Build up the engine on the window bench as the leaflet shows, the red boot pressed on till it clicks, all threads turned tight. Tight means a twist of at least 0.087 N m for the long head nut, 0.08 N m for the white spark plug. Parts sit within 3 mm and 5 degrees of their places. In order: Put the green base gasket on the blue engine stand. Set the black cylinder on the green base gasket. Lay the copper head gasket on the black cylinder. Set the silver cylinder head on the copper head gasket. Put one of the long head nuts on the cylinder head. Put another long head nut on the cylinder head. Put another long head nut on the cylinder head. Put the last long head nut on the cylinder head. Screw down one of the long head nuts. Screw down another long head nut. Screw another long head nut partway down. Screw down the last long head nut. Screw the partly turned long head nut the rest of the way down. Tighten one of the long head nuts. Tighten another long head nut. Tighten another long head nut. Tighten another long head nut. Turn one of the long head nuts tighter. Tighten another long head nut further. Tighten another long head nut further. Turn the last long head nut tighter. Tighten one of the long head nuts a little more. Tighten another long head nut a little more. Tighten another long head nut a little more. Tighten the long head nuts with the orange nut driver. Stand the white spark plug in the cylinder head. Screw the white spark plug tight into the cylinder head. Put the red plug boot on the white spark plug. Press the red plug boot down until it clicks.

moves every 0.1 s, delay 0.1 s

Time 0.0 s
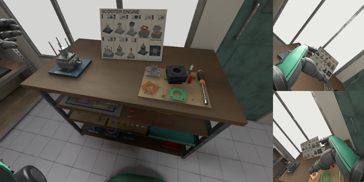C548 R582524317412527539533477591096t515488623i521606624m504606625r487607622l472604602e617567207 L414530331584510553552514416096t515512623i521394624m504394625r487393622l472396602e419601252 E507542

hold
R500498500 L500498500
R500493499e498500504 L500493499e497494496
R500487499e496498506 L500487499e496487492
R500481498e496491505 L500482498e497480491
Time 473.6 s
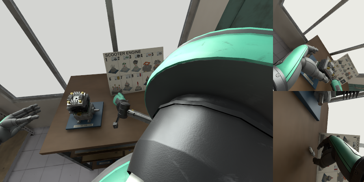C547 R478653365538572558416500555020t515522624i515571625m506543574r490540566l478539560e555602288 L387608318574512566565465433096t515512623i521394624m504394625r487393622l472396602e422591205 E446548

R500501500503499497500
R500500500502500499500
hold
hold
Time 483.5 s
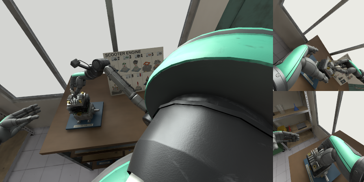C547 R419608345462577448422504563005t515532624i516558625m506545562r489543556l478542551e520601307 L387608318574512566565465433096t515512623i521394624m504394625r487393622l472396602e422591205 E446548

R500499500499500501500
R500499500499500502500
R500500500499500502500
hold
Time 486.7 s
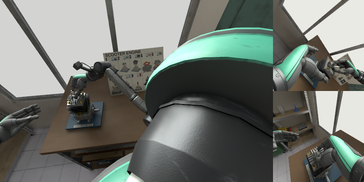C547 R419611345460575447422503563013t515526624i516564626m506545563r490543556l478541551e520601306 L387608318574512566565465433096t515512623i521394624m504394625r487393622l472396602e422591205 E446548

Rt500493500m500498508r500499504l501499504
Rm500498508r500498507l501499506
Rm500500506r500499505
Rm500500503l501499504
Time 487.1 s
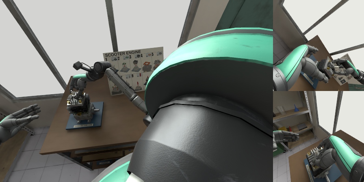C547 R419611345460575447422503563027t515517624i515576626m506543572r490540563l478540557e520602306 L387608318574512566565465433096t515512623i521394624m504394625r487393622l472396602e422591205 E446548

Rr500500502l500500502
R500499500m500500501l500500501
R501493501503497500500
R502486503506494499500
R503481504508491498500
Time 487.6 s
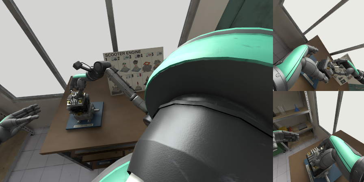C547 R419610345461576448421502562028t515517624i515576626m506544574r490540566l478539559e520601307 L387608318574512566565465433096t515512623i521394624m504394625r487393622l472396602e422591205 E446548

R502480503509489498500
R501485501511488497500
R499490499512487497500
R498492498512486497500
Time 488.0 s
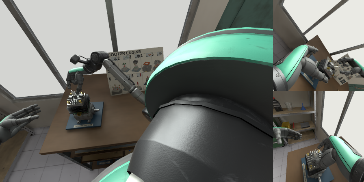C547 R420603347471584454413497549028t515517624i515576626m506544574r490540566l478539559e519597314 L387608318574512566565465433096t515512623i521394624m504394625r487393622l472396602e422591205 E446548

R499493498511487497500
R498494497511487498500
R498494497511487498500
R498493497512487498500
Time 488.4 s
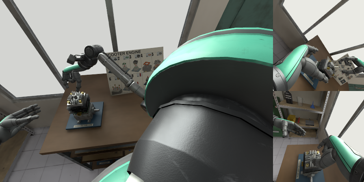C547 R420600346483592465405494529028t515517624i515576626m506544574r490540566l478539559e518594320 L387608318574512566565465433096t515512623i521394624m504394625r487393622l472396602e422591205 E446548

R498493496512487497500
R498493496511487497500
R498494496511487497500
R499494496512487497500
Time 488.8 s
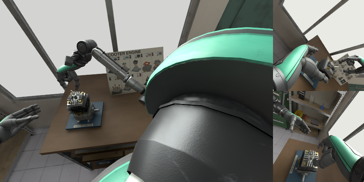C547 R420598345492597479401494509028t515517624i515576626m506544574r490540566l478539559e515590325 L387608318574512566565465433096t515512623i521394624m504394625r487393622l472396602e422591205 E446548

R499494496511488498500
R499495497509489498500
R499496497508491498500
R499497498506494499500
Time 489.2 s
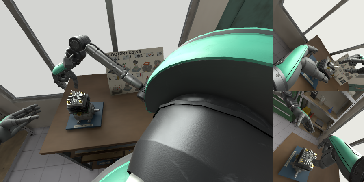C547 R420596345499600494401498490028t515517624i515576626m506544574r490540566l478539559e514586328 L387608318574512566565465433096t515512623i521394624m504394625r487393622l472396602e422591205 E446548

R500498499504496500500
R500499499
R500499499500499500500
hold
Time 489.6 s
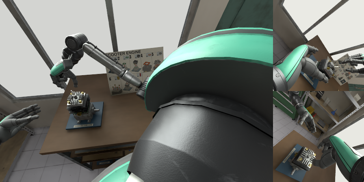C547 R420595344500600500401500483028t515517624i515576626m506544574r490540566l478539559e513585329 L387608318574512566565465433096t515512623i521394624m504394625r487393622l472396602e422591205 E446548

hold
hold
Rt500497501i501505501m500500504
Rt500488502i503514502m499505523
Rt500478500i505521500m498525542
